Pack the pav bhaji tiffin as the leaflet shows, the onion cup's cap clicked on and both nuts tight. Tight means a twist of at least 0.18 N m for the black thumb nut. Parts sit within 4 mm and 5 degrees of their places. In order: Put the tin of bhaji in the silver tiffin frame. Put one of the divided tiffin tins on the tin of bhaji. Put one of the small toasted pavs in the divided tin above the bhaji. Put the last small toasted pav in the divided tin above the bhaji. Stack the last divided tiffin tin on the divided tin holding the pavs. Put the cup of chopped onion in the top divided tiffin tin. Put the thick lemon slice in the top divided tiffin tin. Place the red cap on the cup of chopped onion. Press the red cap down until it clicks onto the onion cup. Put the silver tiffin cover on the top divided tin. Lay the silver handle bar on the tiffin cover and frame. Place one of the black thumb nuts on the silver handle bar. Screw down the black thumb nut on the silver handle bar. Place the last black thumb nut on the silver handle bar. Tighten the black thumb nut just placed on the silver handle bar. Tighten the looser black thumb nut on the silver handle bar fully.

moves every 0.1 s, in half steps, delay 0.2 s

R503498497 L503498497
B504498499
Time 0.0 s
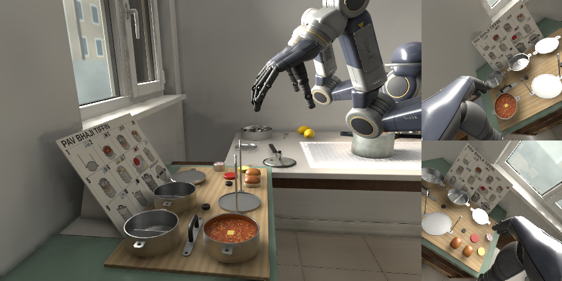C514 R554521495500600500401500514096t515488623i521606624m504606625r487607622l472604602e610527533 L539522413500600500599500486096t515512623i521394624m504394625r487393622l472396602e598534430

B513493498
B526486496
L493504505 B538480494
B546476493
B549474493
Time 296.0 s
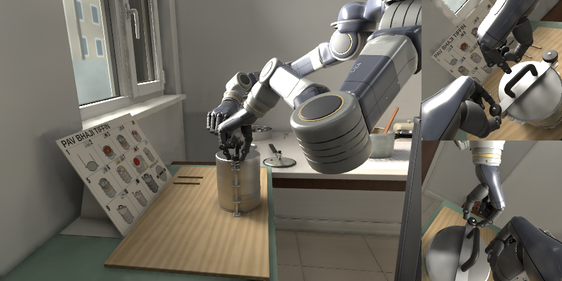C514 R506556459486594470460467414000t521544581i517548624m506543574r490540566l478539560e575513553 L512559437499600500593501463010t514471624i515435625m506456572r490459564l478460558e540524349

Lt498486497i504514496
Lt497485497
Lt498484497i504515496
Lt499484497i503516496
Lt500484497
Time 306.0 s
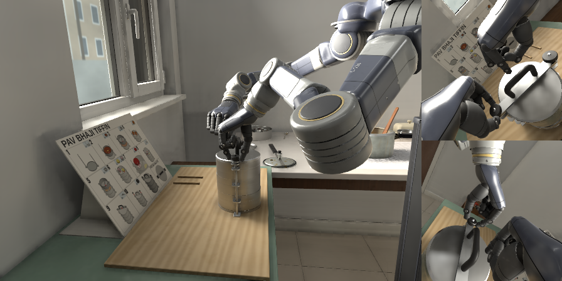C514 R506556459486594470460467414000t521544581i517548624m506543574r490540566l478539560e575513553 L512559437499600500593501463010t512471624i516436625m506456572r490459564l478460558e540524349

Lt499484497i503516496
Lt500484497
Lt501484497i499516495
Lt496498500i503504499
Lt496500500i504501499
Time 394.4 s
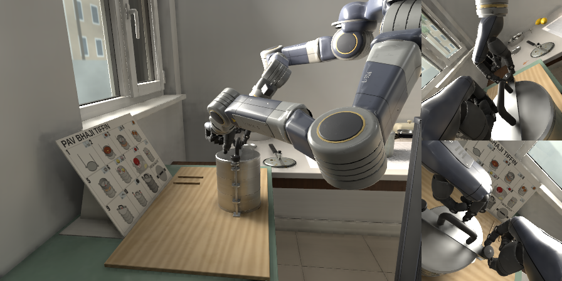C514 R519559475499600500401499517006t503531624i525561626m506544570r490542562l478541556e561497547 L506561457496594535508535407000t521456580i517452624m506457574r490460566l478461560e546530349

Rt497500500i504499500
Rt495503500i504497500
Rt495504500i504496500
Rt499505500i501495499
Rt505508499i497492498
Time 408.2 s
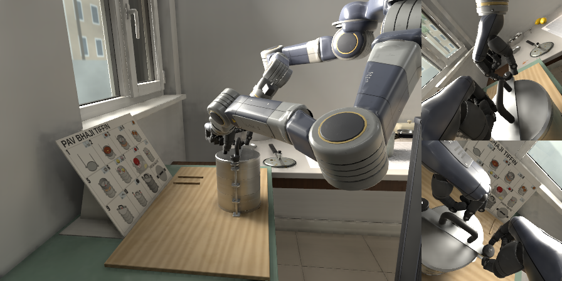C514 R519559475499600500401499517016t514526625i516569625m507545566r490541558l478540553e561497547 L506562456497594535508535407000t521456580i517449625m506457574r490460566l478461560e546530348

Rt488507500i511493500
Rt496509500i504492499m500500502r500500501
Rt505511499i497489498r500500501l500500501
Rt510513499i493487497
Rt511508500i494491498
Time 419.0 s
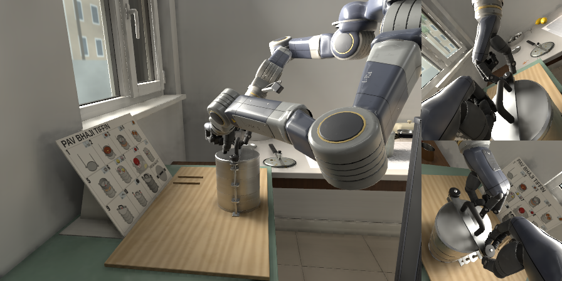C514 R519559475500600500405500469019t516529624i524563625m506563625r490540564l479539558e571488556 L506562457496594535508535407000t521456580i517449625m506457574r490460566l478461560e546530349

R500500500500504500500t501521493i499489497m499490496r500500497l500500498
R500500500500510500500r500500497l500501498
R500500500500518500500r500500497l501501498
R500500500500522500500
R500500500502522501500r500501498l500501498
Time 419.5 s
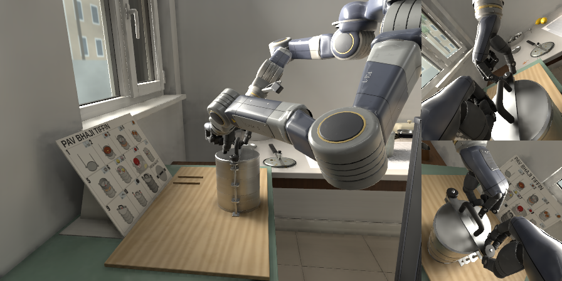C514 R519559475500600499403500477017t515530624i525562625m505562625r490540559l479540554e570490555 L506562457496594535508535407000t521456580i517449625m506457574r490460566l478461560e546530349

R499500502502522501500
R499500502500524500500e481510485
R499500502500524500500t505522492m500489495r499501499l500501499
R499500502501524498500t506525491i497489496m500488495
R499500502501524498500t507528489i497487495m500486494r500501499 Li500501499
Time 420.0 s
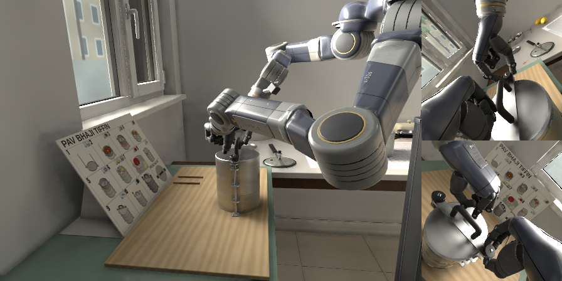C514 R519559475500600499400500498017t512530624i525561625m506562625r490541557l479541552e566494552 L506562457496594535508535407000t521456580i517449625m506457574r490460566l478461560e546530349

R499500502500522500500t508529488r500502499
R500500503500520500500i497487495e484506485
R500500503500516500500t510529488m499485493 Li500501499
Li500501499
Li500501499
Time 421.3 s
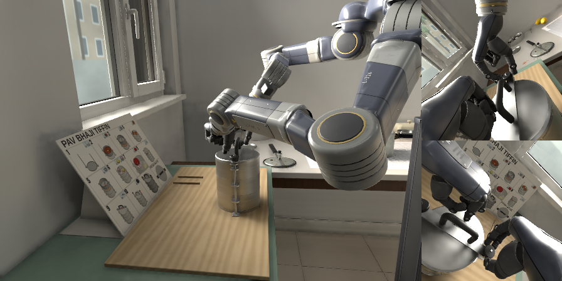C514 R519559475500600499402500518021t511527624i525563625m506564625r490543556l478542551e562497548 L506562457496594535508535407000t521456580i517449625m506457574r490460566l478461560e546530349

Rt502489500i499513500m500511500r500500504l501498505 Li500501499
Rt502492500i499510500r500499503l500499503 Li500501499
Rt502496500r500498506l501497503
Rl501498503
Rr500500503
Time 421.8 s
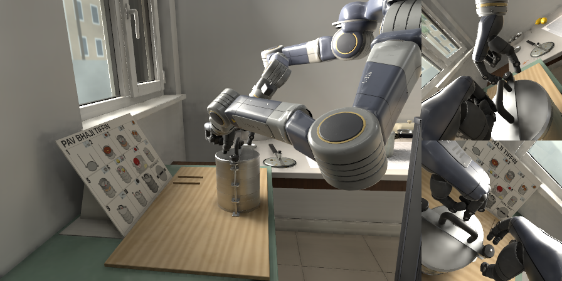C514 R519560476500600499402500517044t514517624i524576625m506576625r490541561l478540555e562497548 L506562457496594535508535407000t521456580i517449625m506457574r490460566l478461560e546530349

Rr500500502l500500502
Rr500500502
Rl500500501
Rl500500501
Rr500500501
Rl500501501 Li500500499
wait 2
R500500500500488500500
R500500500500476500500
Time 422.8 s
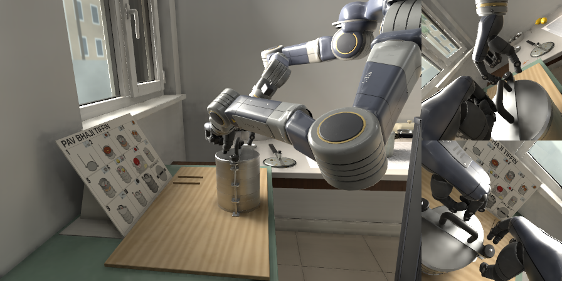C514 R519560476500600499402500517044t515517624i524576625m506576625r490540566l478539559e562497548 L506562457496594535508535407000t521456580i517449625m506457574r490460566l478461560e546530349

R502500501500470500500
R502500501500466500500e527478524
R502500501500464500500
R502500501500464500500
R500500500500466500500
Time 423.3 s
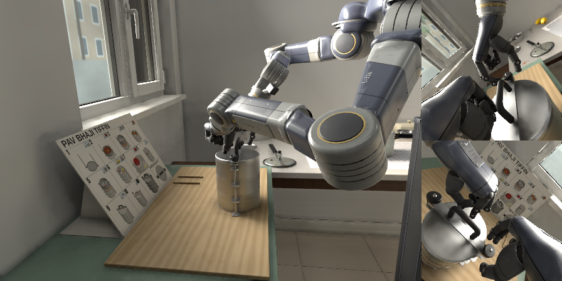C514 R519560476500600500400500492044t515517624i524576625m506576625r490540566l478539560e568492553 L506562457496594535508535407000t521456580i517449625m506457574r490460566l478461560e546530349

R500498500499472502500e518478512
R500498500499484502500
hold
hold
R498502499
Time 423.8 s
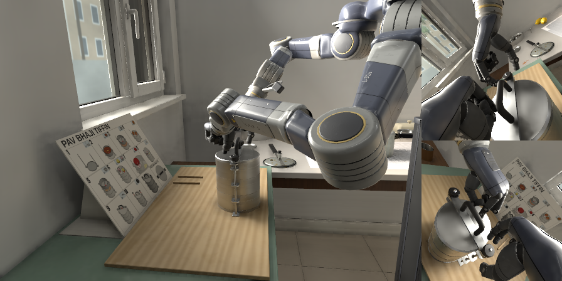C514 R519559476499600500405499469044t515517624i524576625m506576625r490540566l478539560e572488556 L506562457496594535508535407000t521456580i517449625m506457574r490460566l478461560e546530349

hold
R498500499
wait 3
Rt500505500i500495500m500495500
hold
Ri500495500m500495500
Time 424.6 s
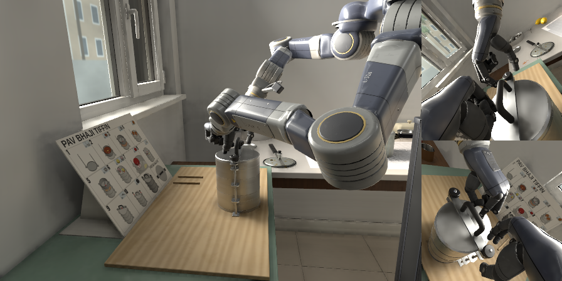C514 R519559475500600500405499469044t515517624i524576625m506576625r490540566l478539560e571489556 L506562457496594535508535407000t521456580i517449625m506457574r490460566l478461560e546530349

Rt500504500i500495500m500495500
Ri500495500m500495500
Rt500504500i500495500m500495500
Rt500504500i500495500m500495500
Rt500504500i500495500m500495500
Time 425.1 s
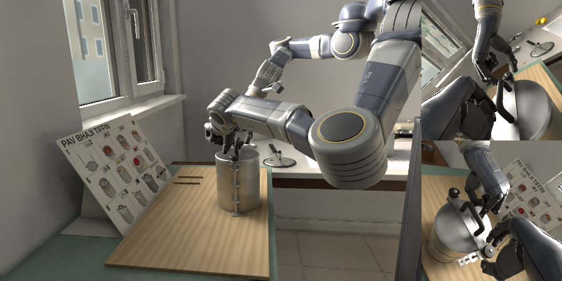C514 R519559475499600500405499469029t515524624i524567625m506568625r490540566l478539560e571489556 L506562457496594535508535407000t521456580i517449625m506457574r490460566l478461560e546530349

Rt500504500i500495500m500495500
Rt500504500i500499500m500495500
Rt500505499i499497499m500497499
Rt502517495i498491497m500493496r500500497l500500498
Rt503528490i498486495m499487493l501500497
Rt503530488i498484494m499486493r500500497
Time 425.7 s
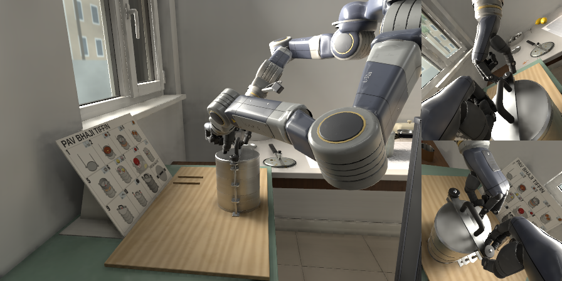C514 R519559475499600500405499469019t515528624i524563625m506562626r490540566l478539559e571489556 L506562457496594535508535407000t521456580i517449625m506457574r490460566l478461560e546530349

Rt504530488i498484494m499485493r500500497l501501497
R500500500501504498500r500500497 Li500499500
R500500500501512498500r500500497l500500498
R498500499500518500500r500500497l500500498
R498500499500522500500
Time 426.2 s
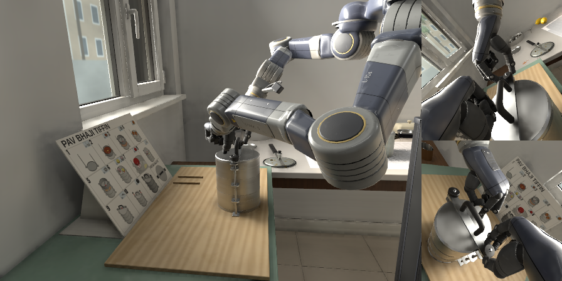C514 R519559476500600500404500473016t514530624i525562625m505561625r490540561l479540555e571489555 L506562457496594535508535407000t521456580i517449625m506457574r490460566l478461560e546530349

R500500500500522500500r500501497l500501498
R500500500500524500500
R500500500500524500500e480508484
R499500502500524500500t509529488i496485494r499501499l500501499
R500500500500524500500
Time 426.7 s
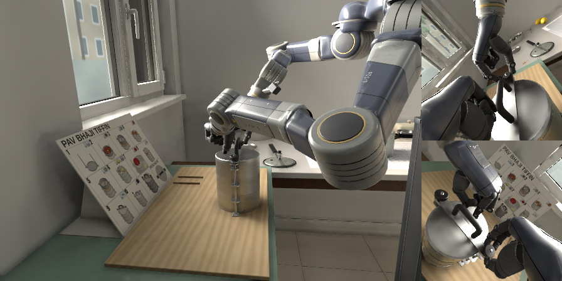C514 R519560475500600499400500494015t511530624i525561625m505561625r490541557l479541552e567493552 L506562457496594535508535407000t521456580i517449625m506457574r490460566l478461560e546530349

R500500500500524500500
R500500500500522500500t512529488i496484494r500501499
R500500500501520498500
R500500500501516498500
R499500502t514530488m500485493 Li500500499
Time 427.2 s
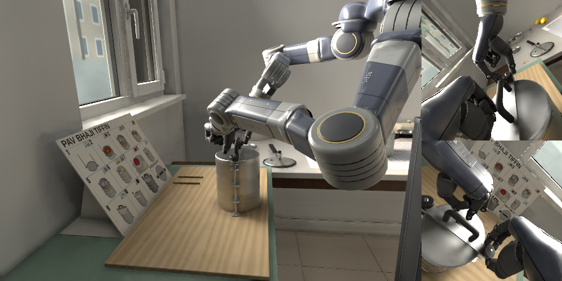C514 R519560475500600499401500514015t509530623i525560625m505561625r490542556l478542551e563497548 L506562457496594535508535407000t521456580i517449625m506457574r490460566l478461560e546530349

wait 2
Rt508516496i497493498m500492497
Rt499500500i500499500m499500500
Rt500499500i500501500m500501500
Rt500498500i500503500m500503500
Rt501497500i500504500m500504500
Rt502494500i500509500m500508500r500499502l500499501
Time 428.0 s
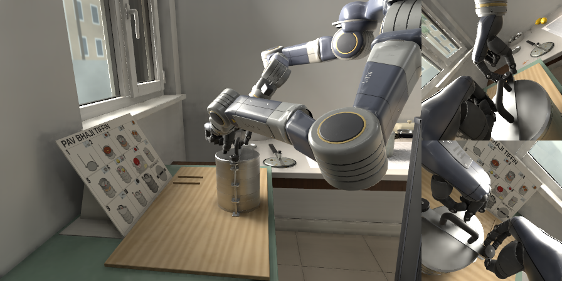C514 R519559475500600500401500517019t509528624i526561625m505563625r490543556l478542551e562497548 L506562457496594535508535407000t521456580i517449625m506457574r490460566l478461560e546530349

Rt504489500i499514500m500512500r500497503l500500503
Rt504491500i499511500m501510500r500498506l501498505
Rt503495500i499506500r500499504l500499503
Rt502499500i499502500r500500503l501498504
Rr500500502
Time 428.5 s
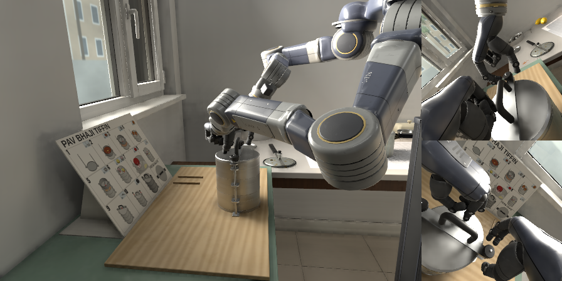C514 R519560476500600500402500517042t513518624i525575625m505575625r490540560l478541554e562497548 L506562457496594535508535407000t521456580i517449625m506457574r490460566l478461560e546530349

Rr500500502l501499503
Rr500500502
Rr500500502
Rr500500502
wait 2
R500500500500488500500e508490509
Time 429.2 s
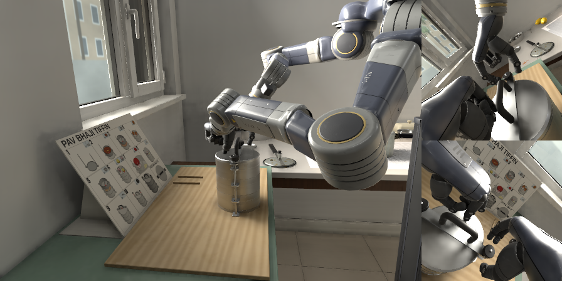C514 R519560476500600500402500517045t514517624i524577625m506577625r490540566l479539559e562497548 L506562457496594535508535407000t521456580i517449625m506457574r490460566l478461560e546530349

R500500500500476500500
R502500501500468500500
R503500500499466502500e528480526
R502498501499464502500
R502500501500464500500
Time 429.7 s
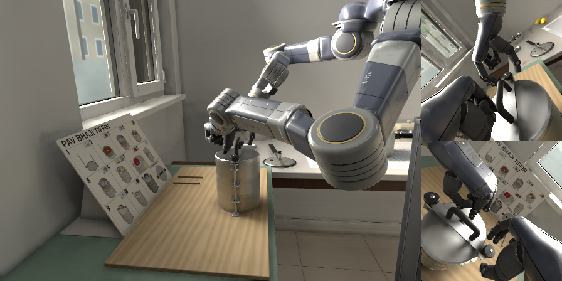C514 R519560475500600500400500496045t514517624i524577625m506577625r490540566l479539559e566494552 L506562457496594535508535407000t521456580i517449625m506457574r490460566l478461560e546530349

R502500501500468500500
R502500501500472500500
R500500500500484500500
hold
hold
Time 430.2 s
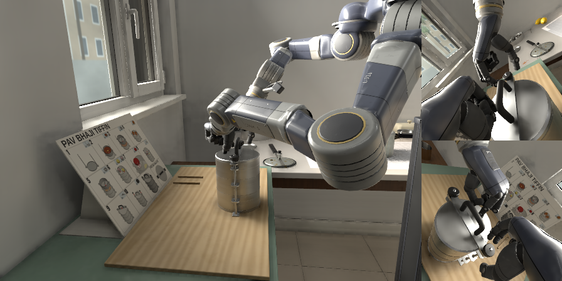C514 R519559476500600500405500470045t514517624i524577625m506577625r490540566l479539559e571489556 L506562457496594535508535407000t521456580i517449625m506457574r490460566l478461560e546530349

hold
Rt501505500i500495500m500495500
hold
Rm500495500
Rt500504500i500496500m500495500
Ri500496500m500495500
Rt500503500i500496500m500495500
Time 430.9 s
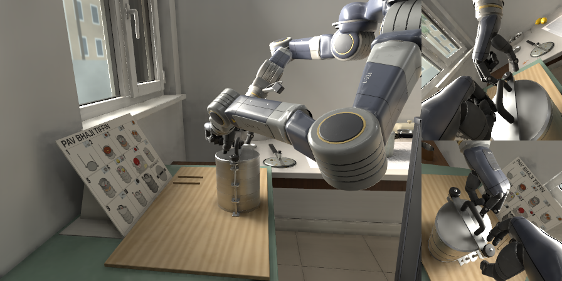C514 R519560476500600500405500470035t515521624i524572625m506571625r490540566l479539559e572489556 L506562457496594535508535407000t521456580i517449625m506457574r490460566l478461560e546530349

Rt500503500i500496500m500495500
Rt500504500i500496500m500495500
Ri500496500m500495500
Rt500504500i500495500m500500499
Rt500504500i500501500
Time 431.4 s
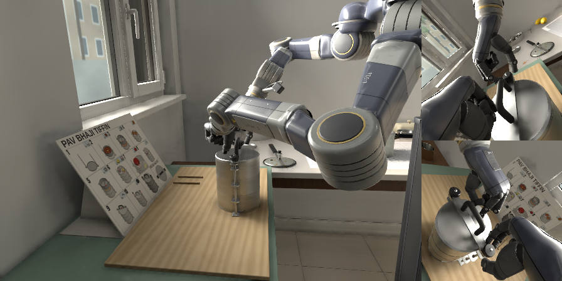C514 R519560476500600500405500470025t515526624i524566625m506565626r490540566l479539559e572489556 L506562457496594535508535407000t521456580i517449625m506457574r490460566l478461560e546530349

Rt500501500
Rt501510497i499493498m500493498r500501499
Rt502520493i498487496m500487495r500500497l500501498
Rt503528488i497482494m499483493l501500497
Rt503528489m499485494r500500497l501500497
Ri498485495m499485494r500500497l501500498
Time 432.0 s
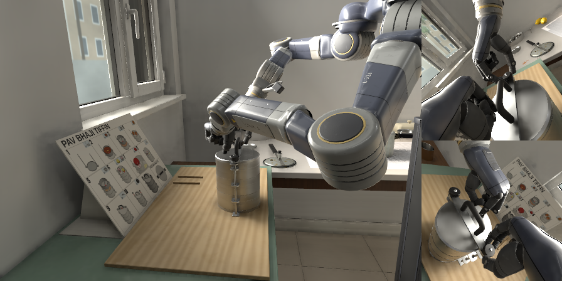C514 R519559476500600500405500470018t515530624i524564625m507563625r490540564l479539558e572489556 L506562457496594535508535407000t521456580i517449625m506457574r490460566l478461560e546530349

R502500501500504500500r500500497l500500498
R502500501498512499500r500500497l500500498
R501500498498518499500t503524491i497487496m500487494r500500497l500500498e489508494
R501500498500520500500t504525490i497486495m500486493l500501498
R500500500500522500500t505527489i497485495m500485493r500501498l500501498
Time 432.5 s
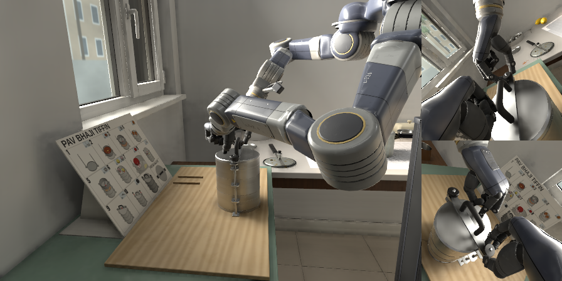C514 R519560476500600499403500475017t514531623i525563625m506562625r490540560l479539554e571491555 L506562457496594535508535407000t521456580i517449625m506457574r490460566l478461560e546530349

R500500500501524498500
R501500498501524498500l500501499
R501500498500524500500t507527489r499501499l500501499
R503500500500524500500
R502500501500524500500t510527489r500501499l500501499e480504484
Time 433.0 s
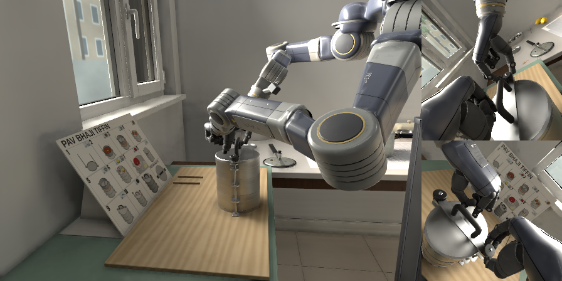C514 R519560476500600500400500496016t511531623i525562625m507563625r490541557l479541552e566495552 L506562457496594535508535407000t521456580i517449625m506457574r490460566l478461560e546530349

R500500500501522498500
R502500501501520498500t512527489m498483493r500502499
R500500503500516500500
R500500503
hold
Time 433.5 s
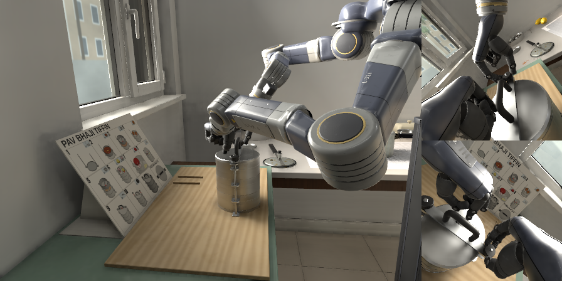C514 R519560475500600499401500515016t511531623i525562625m506563625r490543556l478542551e562497548 L506562457496594535508535407000t521456580i517449625m506457574r490460566l478461560e546530349

Rt513527489m500483492 Li500501499
hold
Rt507514496i498493498m500491497
Rt499500500i499500500m499500500
Rt499499500i500501500m499501500
Rt500498500i500503500m499502500
Rt500497500i500503500m499503500
Rt501492500i500508500m500507500r500499502l500499501
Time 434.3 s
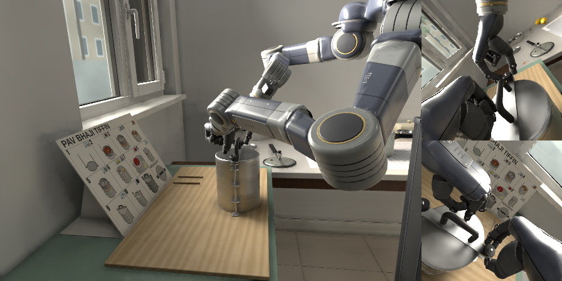C514 R519559475500600499401500517019t511529624i525563625m506565626r490543556l478542551e562497548 L506562457496594535508535407000t521456580i517449625m506457574r490460566l478461560e546530349

Rt503488501i500513500m501511500r500497503l501497503
Ri499510500r500499505l500499504
Rt503495500i499505500r500499503l500499503
Rr500501505l501500506
Rt501500500r500499505
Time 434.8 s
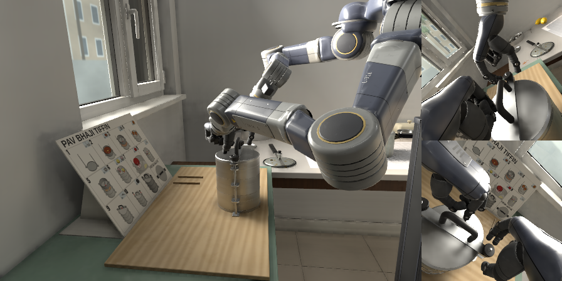C514 R519560476500600499402500517044t514517624i525577625m506576626r490541560l478540554e562497548 L506562457496594535508535407000t521456580i517449625m506457574r490460566l478461560e546530349

Rr500499505
Rr500500502l500500501
Rr500500501
hold
hold
R500484500 L504510498
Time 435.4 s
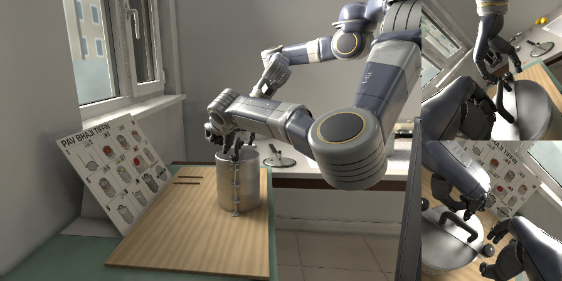C514 R519560476500600499402500517045t515517624i524577625m506577626r490540566l479539559e562497548 L506562457496594535508535407000t521456580i517449625m506457574r490460566l478461560e546530349

R500462500 L504494498
R503438503 L503464500
R512420507e510454510 L503432497i500498500e477462494
R531422528 L505418491i500499500e476454488
R549436550 L504420483e484458485
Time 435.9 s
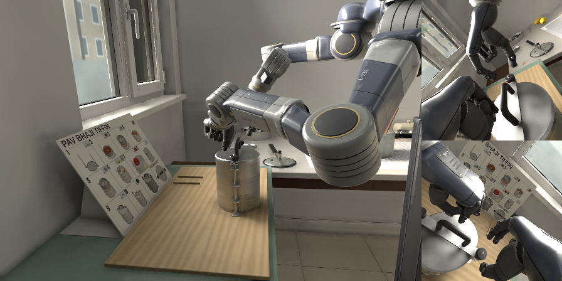C514 R519550476500600499402500517045t515517624i524577625m506577626r490540566l479539559e562494549 L505557457497594533508533406000t521456580i517453624m506457574r490460566l478461560e544528348

R559454566 L500432459i500499500e504470473
R561470570 L496450435i500499500e525484463
R550482556 L496468417e540496458
R533488535 L495478408i500499500e545500457
R516494515 L493482407e546502463
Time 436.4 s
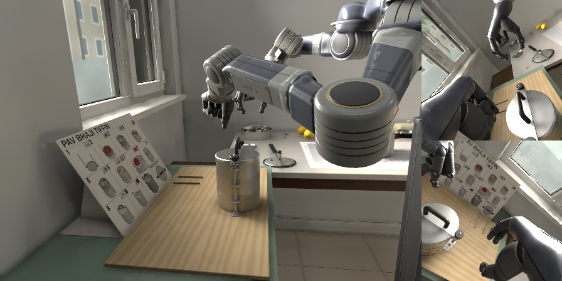C514 R534536492500600499402500517045t515517624i524577625m506577626r490540566l479539559e586484563 L505538443496594533508533406000t521456580i518454624m506457574r490460566l478461560e547519339

L493484414i500499500e541500469
L493490435e528500479
L497494459e516498487
L501496483i500499500
R503500500
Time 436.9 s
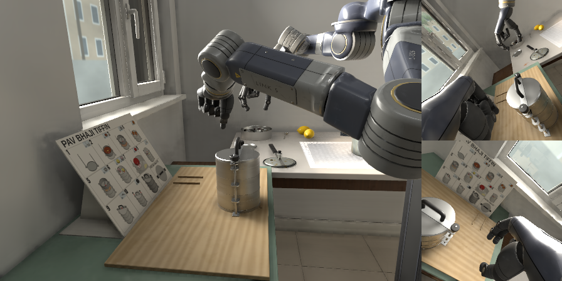C514 R535535494500600499402500517045t515517624i524577625m506577626r490540566l479539559e590484564 L503535424497594533508533406000t521456580i518455624m506457574r490460566l478461560e556519331

L503500500
hold
hold
hold
hold
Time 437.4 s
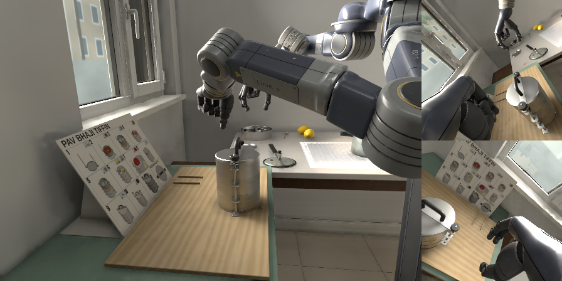C514 R535535494500600499402500517045t515517624i524577625m506577626r490540566l479539559e590484564 L503535423497594533508533406000t521456580i518455624m506457574r490460566l478461560e557519331

hold
hold
hold
hold
hold
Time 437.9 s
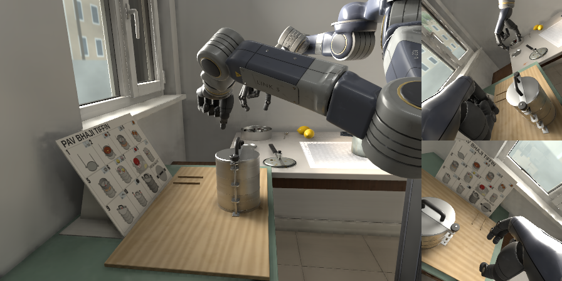C514 R535535494500600499402500517045t515517624i524577625m506577626r490540566l479539559e590484564 L503535423497594533508533406000t521456580i518455624m506457574r490460566l478461560e557519331

done
